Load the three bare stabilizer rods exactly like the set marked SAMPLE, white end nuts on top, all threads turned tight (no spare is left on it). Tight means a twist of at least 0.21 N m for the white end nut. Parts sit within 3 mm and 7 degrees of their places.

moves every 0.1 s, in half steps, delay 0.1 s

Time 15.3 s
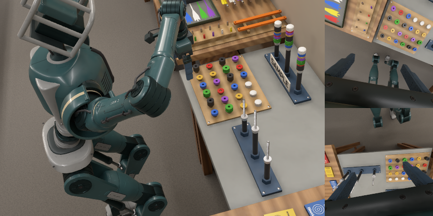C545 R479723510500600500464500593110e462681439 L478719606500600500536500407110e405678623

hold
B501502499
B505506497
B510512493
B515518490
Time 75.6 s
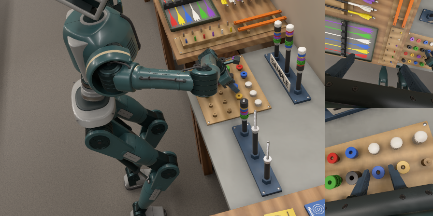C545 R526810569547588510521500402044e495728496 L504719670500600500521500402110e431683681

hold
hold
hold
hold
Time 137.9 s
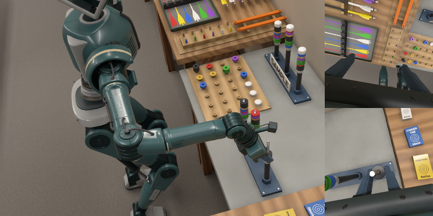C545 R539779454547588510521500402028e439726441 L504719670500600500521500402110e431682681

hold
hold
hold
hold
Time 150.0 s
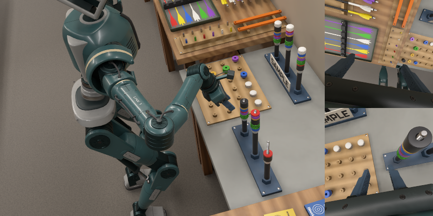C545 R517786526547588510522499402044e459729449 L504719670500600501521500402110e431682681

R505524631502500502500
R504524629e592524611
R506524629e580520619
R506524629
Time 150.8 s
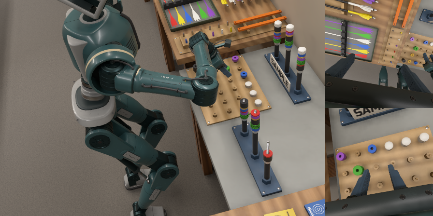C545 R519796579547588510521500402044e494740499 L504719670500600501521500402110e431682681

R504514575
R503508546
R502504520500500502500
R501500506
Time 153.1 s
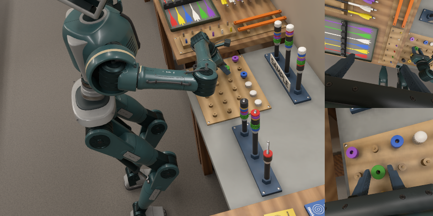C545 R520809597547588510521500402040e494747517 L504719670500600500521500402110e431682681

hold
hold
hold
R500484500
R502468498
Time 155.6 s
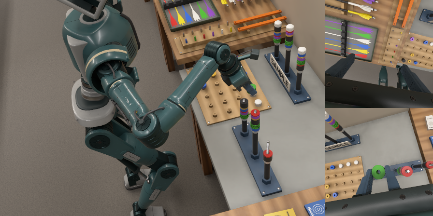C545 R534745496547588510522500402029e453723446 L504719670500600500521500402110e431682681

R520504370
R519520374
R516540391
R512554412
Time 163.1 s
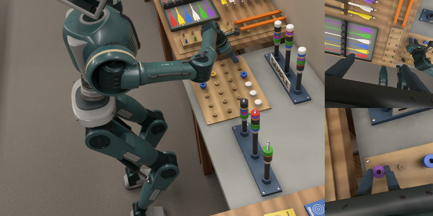C545 R532810613546588510521500402028e492748535 L504719670500600500521500402110e431682681

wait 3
R500486500
R502468498
R501450485
R502444467
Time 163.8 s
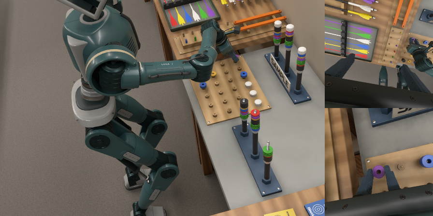C545 R532807613546588510521500402028e493746535 L504719670500600500521500402110e431682681

R504446436e519462429
R506448405500500500500e518462401
R507450387
R508448380500500500500
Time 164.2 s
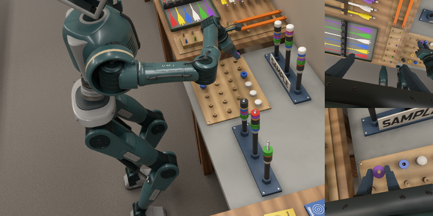C545 R532795600547588510521500402028e496739520 L504719670500600500521500402110e431682681

R507446378
R507444378
R505446377498500500500
R506446379
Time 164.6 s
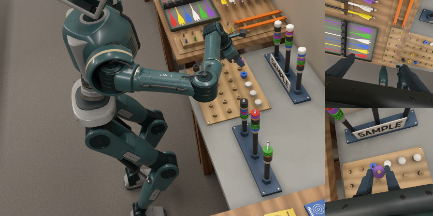C545 R534785578547588511521501402028e494733494 L504719670500600500521500402110e431682681

R507448378e449470394
R507446378e443470401
R507446377e432474409
R507448378498500498500
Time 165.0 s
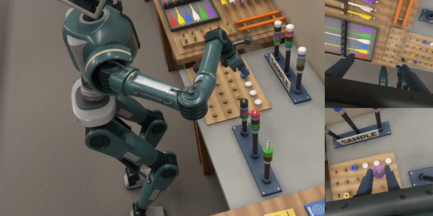C545 R535772548547588511521501402028e483727472 L504719670500600500521500402110e431682681

R507446378
R507446377
R507446378
R507446378
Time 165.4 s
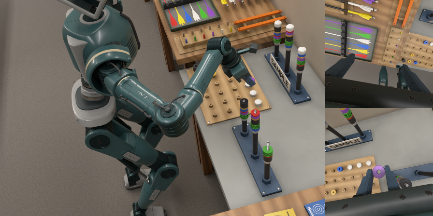C545 R536760522547588510522500402028e468724455 L504719670500600500521500402110e431682681

R507446378
R506448381
R505450377
R507460375
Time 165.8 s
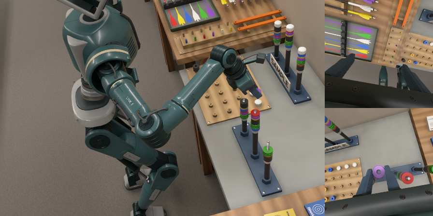C545 R537748495547588511522500402028e454723447 L504719670500600500521500402110e431682681

R508486372
R507514377
R506542393
R504558416
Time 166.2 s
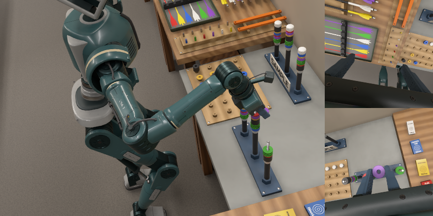C545 R539745468546588511522501402028e446724443 L504719670500600500521500402110e431682681

R504552444
R501536471
R500518490
hold
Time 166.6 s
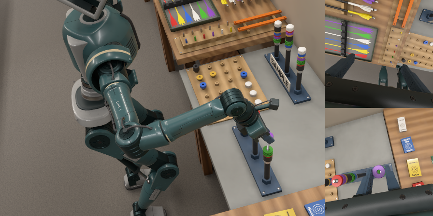C545 R539755455547588511522501402028e441725441 L504719670500600500521500402110e431682681

R500500500
hold
hold
hold
R500498502
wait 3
R498506500
R498510500
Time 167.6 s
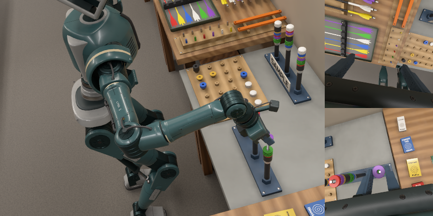C545 R539756455547588511522500402028e441725441 L504719670500600500521500402110e431682681

R500514498
R500516500
R500528500
R500538500
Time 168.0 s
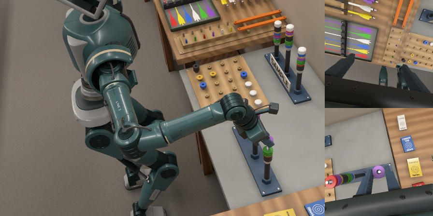C545 R539759455547588511522500402028e440725441 L504719670500600500521500402110e431682681

R500536500
R500530500
R500518500
R500510500500500500516
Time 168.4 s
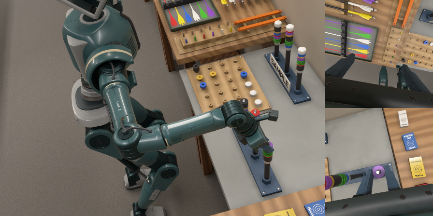C545 R539766455547588510522500402028e439726441 L504719670500600500521500402110e431682681

hold
hold
hold
hold
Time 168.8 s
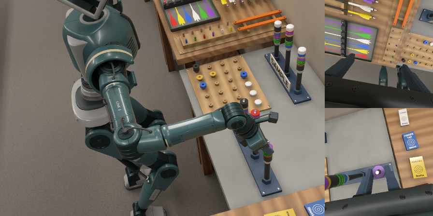C545 R539768455547588510522500402028e439726441 L504719670500600500521500402110e431682681

hold
hold
hold
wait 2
R487492498
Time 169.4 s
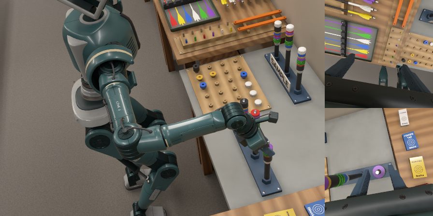C545 R539768455547588510522500402044e439726441 L504719670500600500521500402110e431682681

R475484497
R455474500
R443472509e451502489
R446486537e458504492
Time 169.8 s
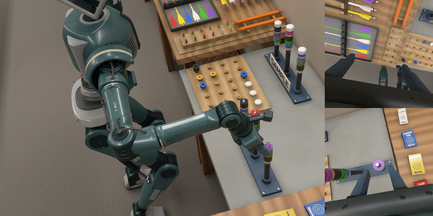C545 R534765454547588510521500402044e434725440 L504719670500600500521500402110e431682681

R458506569e473502495
R465522596e491498498
R468532610e504500499
R469534616e521500502
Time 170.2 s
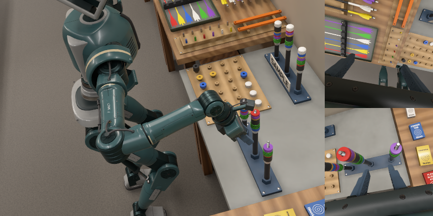C545 R524765468547588510521500402044e427726439 L504719670500600500521500402110e431682681

R471536617e533502504
R473534617
R473534617
R478534618
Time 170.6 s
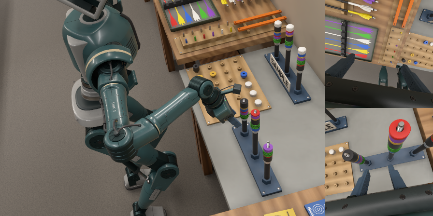C545 R518772493547588510521500402044e434726440 L504719670500600500521500402110e431682681

R480536620
R482534619e605510541
R484532619
R486532619
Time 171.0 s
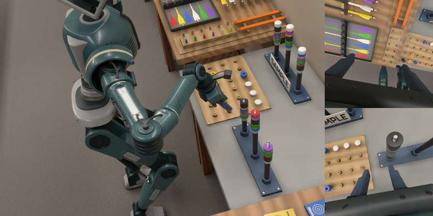C545 R513780519547588510522500402044e454728446 L504719670500600501521500402110e431682681

R486536621502500502500
R488534618e600524597
R486532619
R488530620
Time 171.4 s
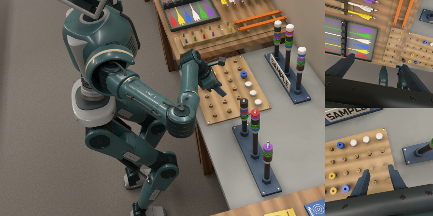C545 R510787545547588510521500402044e478733465 L504719670500600501521500402110e431682681

R486532621
R486534621500500502500
R486534619e535528622
R486530609e522522614
